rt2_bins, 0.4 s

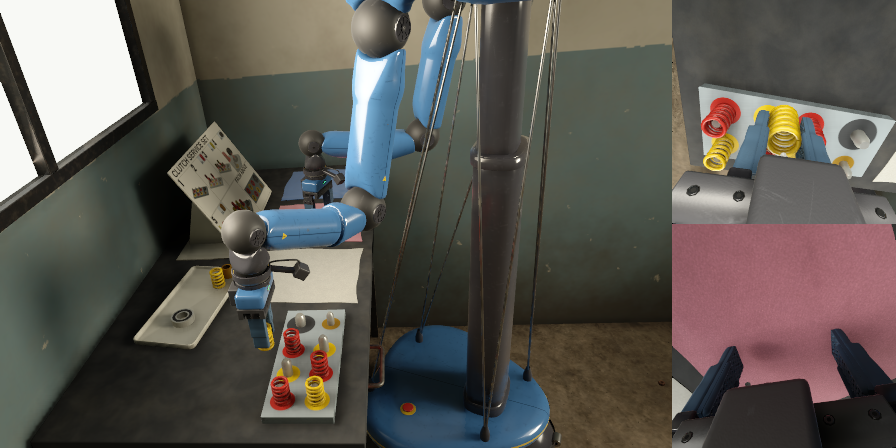R 390 10 830, 0 0 -100, 0 -100 0, 94. L 189 602 903, 1 1 -100, 37 -93 0, 31. Base. Camera -333 1206 1545, 43 -77 -48, -89 -44 -9

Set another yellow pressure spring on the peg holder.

0 128 128 128 128 128 128 0 99 129 122 128 128 128 186 128 128 128
